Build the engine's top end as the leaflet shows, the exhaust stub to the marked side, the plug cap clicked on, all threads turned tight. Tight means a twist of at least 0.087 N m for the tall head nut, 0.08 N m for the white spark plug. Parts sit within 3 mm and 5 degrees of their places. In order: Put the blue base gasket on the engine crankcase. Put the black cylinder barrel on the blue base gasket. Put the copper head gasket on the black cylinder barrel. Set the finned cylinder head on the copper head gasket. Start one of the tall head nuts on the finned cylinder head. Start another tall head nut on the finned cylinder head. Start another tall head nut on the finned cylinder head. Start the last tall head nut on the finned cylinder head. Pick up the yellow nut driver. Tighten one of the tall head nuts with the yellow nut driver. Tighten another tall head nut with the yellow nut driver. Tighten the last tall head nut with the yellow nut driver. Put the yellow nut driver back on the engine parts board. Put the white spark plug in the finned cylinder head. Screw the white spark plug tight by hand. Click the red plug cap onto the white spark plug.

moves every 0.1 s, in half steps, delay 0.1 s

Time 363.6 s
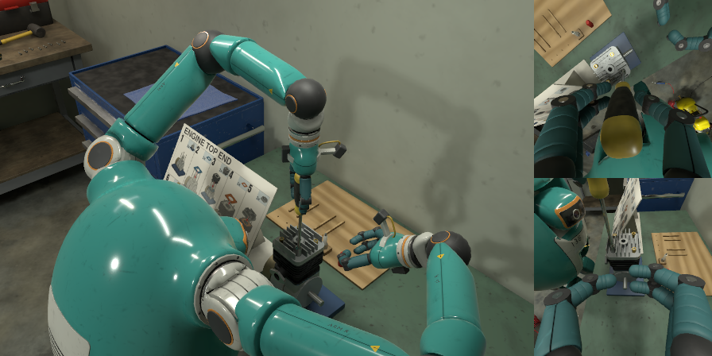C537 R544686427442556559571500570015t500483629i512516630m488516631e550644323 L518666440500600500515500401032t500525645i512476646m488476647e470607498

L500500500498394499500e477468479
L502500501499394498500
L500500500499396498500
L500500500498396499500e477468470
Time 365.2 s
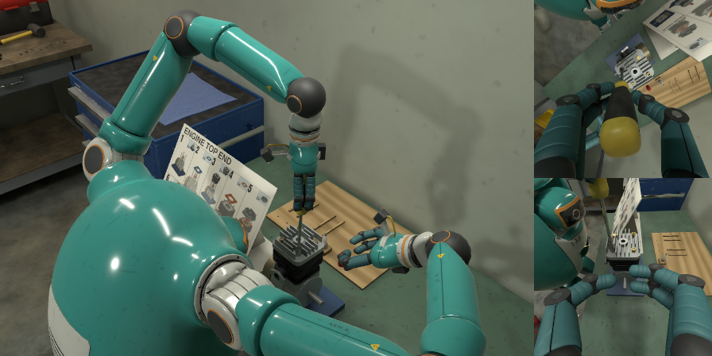C537 R544685427442556559571500570015t500483629i512516630m488516631e550644324 L518666441500600500489500599020t500519646i512481647m488482647e459593486

L502500501500542500500t500481491i500513495m500514494
L502500501502588501500
L501500502502610501500t500482492i500513495m500514495
L500500500502614501500t500482492i500514495
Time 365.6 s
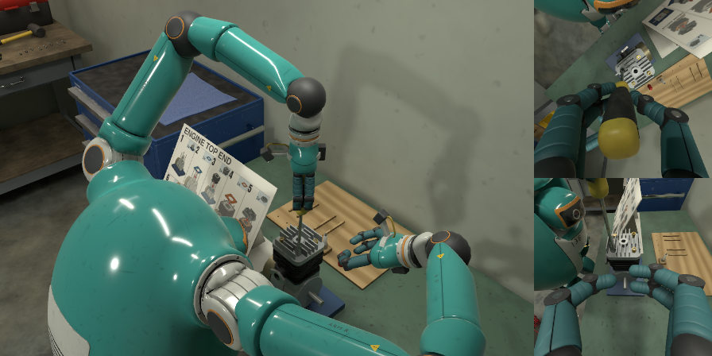C537 R544685427442556559571500570015t500483629i512516630m488516631e550644324 L518666441500600500512500599016t500516644i512483646m488484646e461595489

L500500500502612501500t500481491m500515494
L500500500502612501500
L502502501501612502500
L501502498501612502500
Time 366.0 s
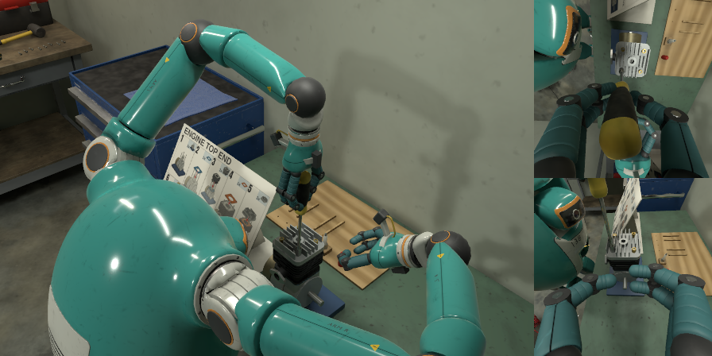C537 R544685427442556559571500570015t500483629i512516630m488516631e550644324 L518666441501600500582500558016t500516644i512483645m488484646e466602496

L501502498502612501500
L500500500502612501500e516524511
L500500500502612501500
L501500498502614501500
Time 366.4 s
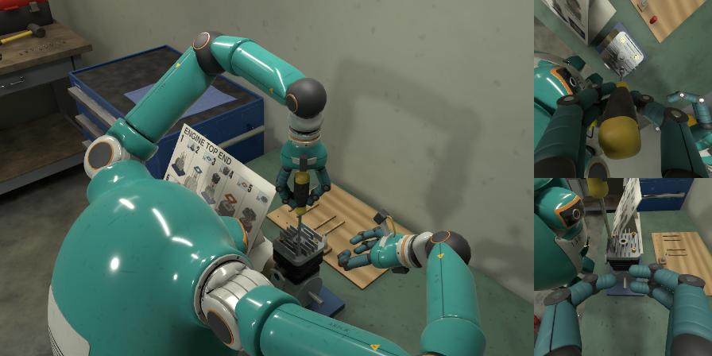C537 R544685427442556559571500570015t500483629i512516630m488516631e550644324 L518666440500600500598500479016t500516644i512483646m488484646e471609500

L500502500502614501500
L500502500502612501500e516528509
L498500499502612501500
L498500499501612502500
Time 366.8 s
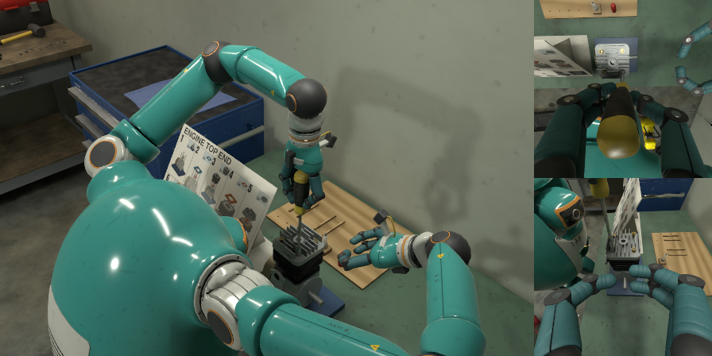C537 R544685427442556559571500570015t500483629i512516630m488516631e550644324 L518666440500600500550500413016t500516644i512483646m488484646e475616502

L498500499501612502500
L500500500502612501500e514524502
L500500500502612501500e504508501
L498500499501614502500e502504501
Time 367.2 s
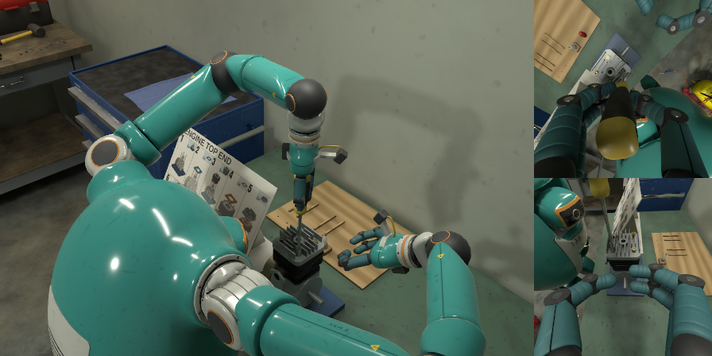C537 R544685427442556559571500570015t500483629i512516630m488516631e550644323 L517666440500600500480500402016t500516644i512483646m488484646e479622503

L498500501501614502500e502504501
L499500502501612502500e498498501
L499500502500612500500e496492501
L500500500500612500500e498498501
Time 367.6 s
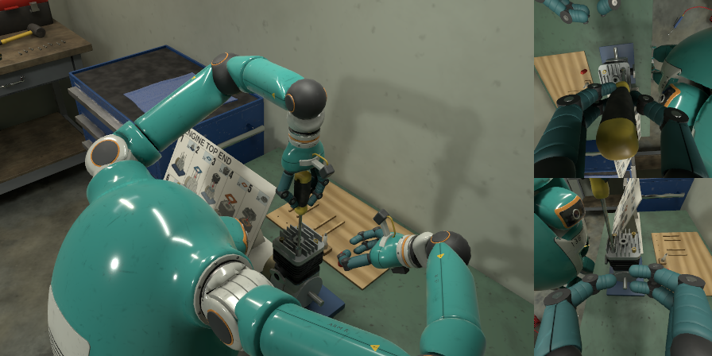C537 R544685427442556559571500570015t500483629i512516630m488516631e550644323 L517666440500600500409500458016t500516644i512483646m488484646e479623503

L500500500501614502500e500500500
L500500500501614502500e502502499
L501500502501612502500
L499500502502606501500
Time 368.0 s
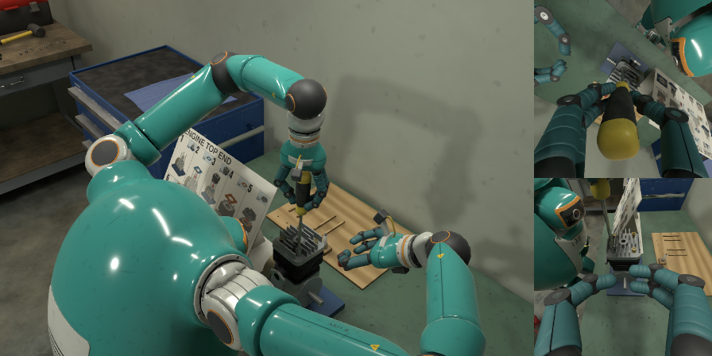C537 R544686427442556559571500570015t500483629i512516630m488516631e550644324 L517666440500600500408500539016t500516644i512483646m488484646e479622503

L500500500500566500500
L500500500500524500500
hold
hold
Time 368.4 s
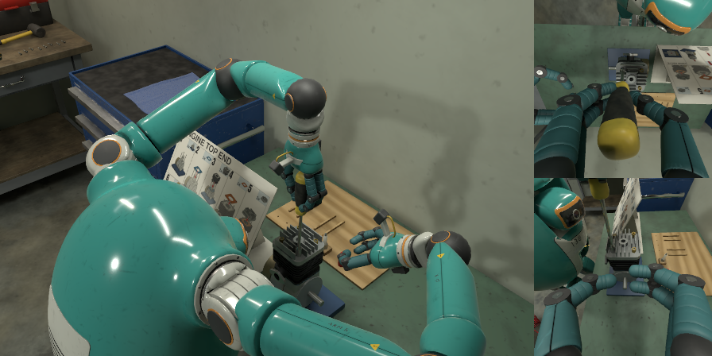C537 R544685427442556559571500570015t500483629i512516630m488516631e550644324 L517666441500600500439500579016t500516644i512483646m488484646e481627503

Lt500486494i500511496m500512496
L500500500500492500500t500495499i500504499m500504499
L500500500500454500500t500501500i500499500m500499500e490480497
L500500500500412500500t500502500i500498500m500498500
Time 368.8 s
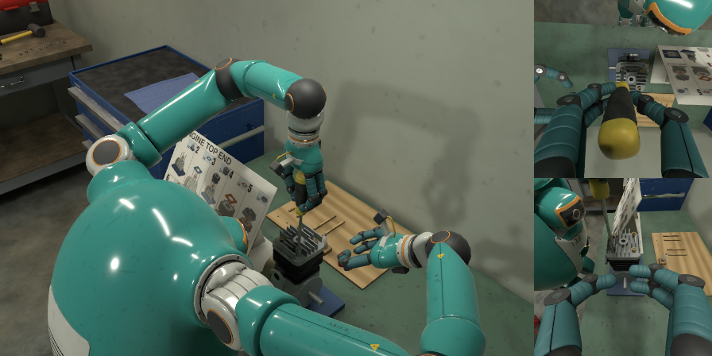C537 R544685427442556559571500570015t500483629i512516630m488516631e550644324 L517666441500600500434500575017t500517645i512483646m488483646e481626503

L500500500500390500500t500503500i500497500m500497500
L501500498499388498500t500503500i500496500m500496500
L501498498499388498500e478464496
L500498500499388498500t500503500
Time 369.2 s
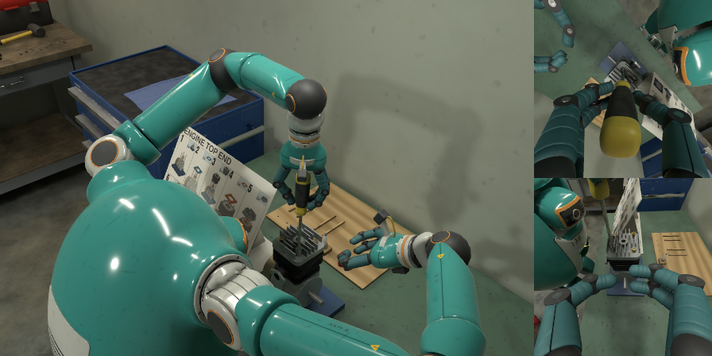C537 R544685427442556559571500570015t500483629i512516630m488516631e550644324 L517666440500600500400500506025t500521645i512479646m488479646e478620503

L500498500499388498500t500503500m500498500
L500500500498388499500t500503500i500499500e479466492
L501500498498386499500m500498500
L501498498499386498500
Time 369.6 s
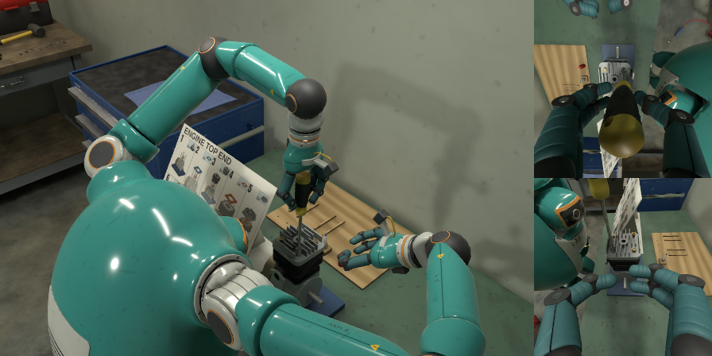C537 R544685427442556559571500570015t500483629i512516630m488516631e550644323 L517666440499600500428500430030t500524645i512477646m488477646e473613501

L501498498499388498500i500499501e477466485
L500500500499388498500t500501501
L500500500498388499500e475464480
L500500500498388499500
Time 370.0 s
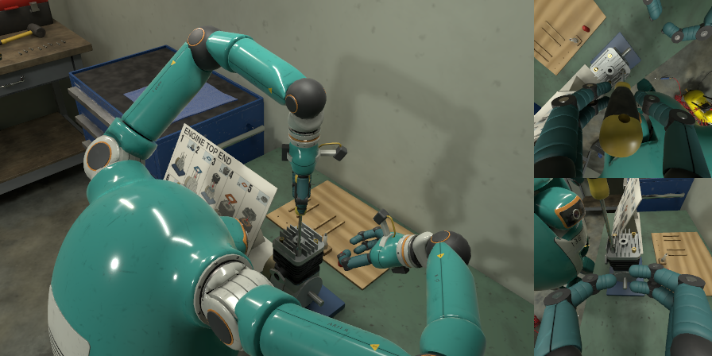C537 R544685427442556559571500570015t500483629i512516630m488516631e550644324 L517666440500600500493500400032t500525645i512476647m488476646e469605497

L502498501499388498500
L502498501499388498500e474466474
L500498500498388499500
L500498500498388499500
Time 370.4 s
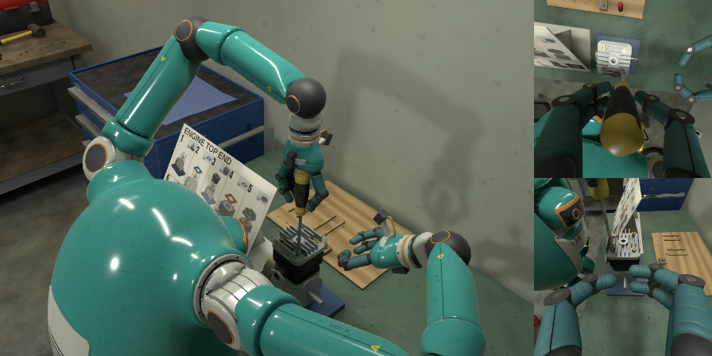C537 R544685427442556559571500570015t500483629i512516630m488516631e550644323 L518666440500600500576500435033t500525646i512476647m488476646e463598492

L501502502498388499500e492492491
L499500502498388499500e498500499
L499500502498388499500e501502504
L500498500499388498500e500500500
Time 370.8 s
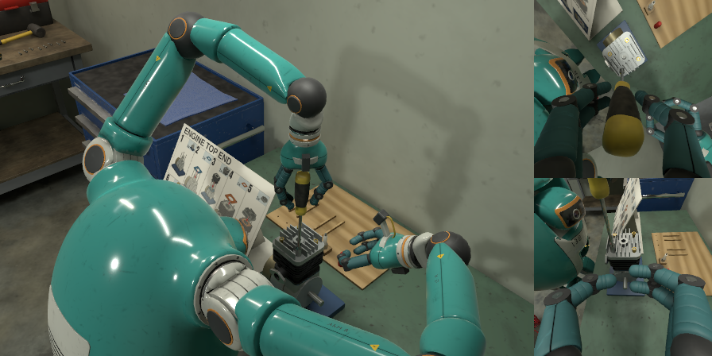C537 R544686427442556559571500570015t500483629i512516630m488516631e550644324 L518666441500600500599500513033t500525646i512476647m488476646e461595489

L500500500500388500500e500500500
L500500500498388499500t500495500i500505500m500503501e499498496
L500500500498386499500t500494500i500506500m500504501e499498498
L498500501498386499500t500494500i500506500m500505500e501502502
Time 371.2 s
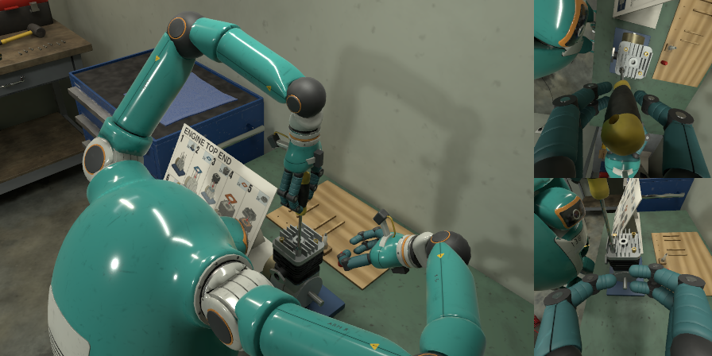C537 R544685427442556559571500570015t500483629i512516630m488516631e550643324 L518666440500600500558500582028t500523646i512478647m488477647e461595489

L498500501498388499500t500495500i500505500m500506500
L500500500498396499500t500495498i500504499m500504499
L501500498500434500500t500487494i500509496m500510496
L500500500500484500500t500480491i500514494m500515494
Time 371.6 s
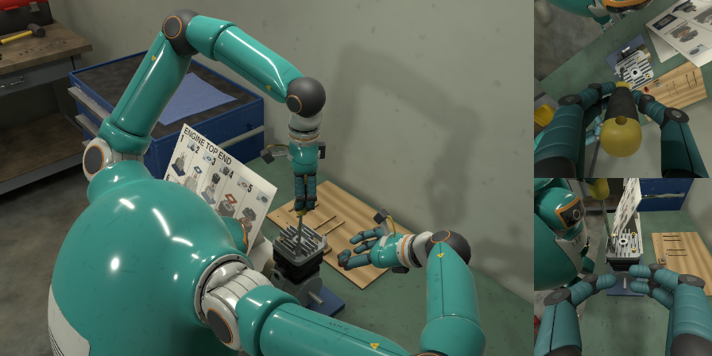C537 R544685427442556559571500570015t500483629i512516630m488516631e550643324 L517666441500600500484500599021t500519646i512482647m488481647e459593486

L500500500500542500500t500483493i500513495m500513495
L501498502500588500500t500481492i500514495m500515495
L501500502502610501500i500515495
L502500501502612501500
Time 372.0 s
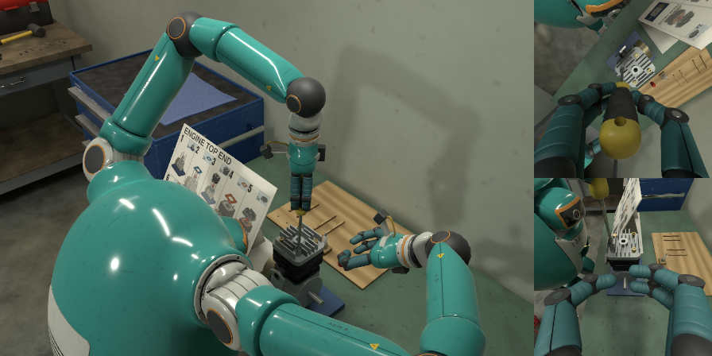C537 R544685427442556559571500570015t500483629i512516630m488516631e550643324 L518666441500600500523500597018t500517645i512483646m488482646e461595489

L501500498502612501500
L501500498502612501500
L500502500504612501500
L500502500504612501500
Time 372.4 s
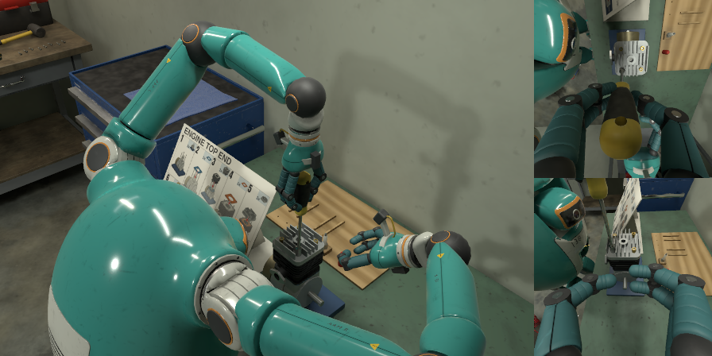C537 R544685427442556559571500570015t500483629i512516630m488516631e550643324 L518666440500600500587500549018t500517645i512483646m488482646e466602496

L500500500502612501500
L501500498501612502500t500483493i500514495m500514495e517526513
L501502498502614501500
L501502498502614501500e516526509
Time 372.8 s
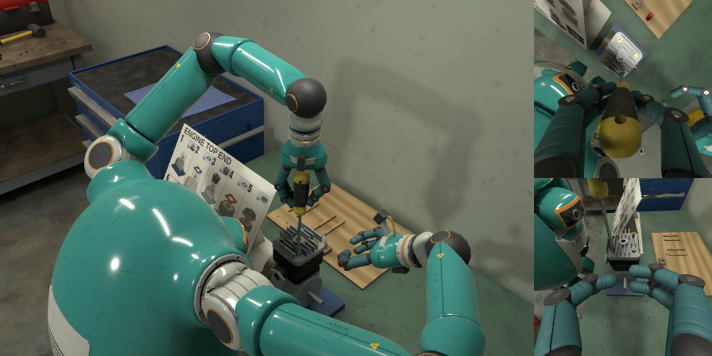C537 R544685427442556559571500570015t500483629i512516630m488516631e550643324 L518666440500600500595500468018t500518645i512483646m488482646e471609500

L500502500501612502500
L500500500501612502500
L500500500502612501500
L498500499500612500500
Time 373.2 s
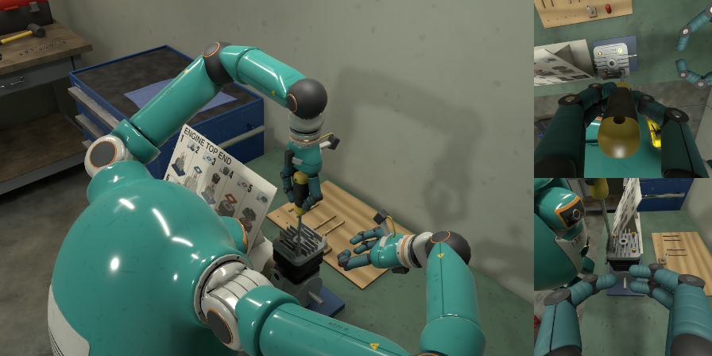C537 R544685427442556559571500570015t500483629i512516630m488516631e550643324 L518666440500600500540500408018t500518645i512483646m488482646e475616501

L498502499501612502500
L498502499501612502500e514526502
L500500500502614501500e504506501
Re501506498 L499502502502614501500e499500502
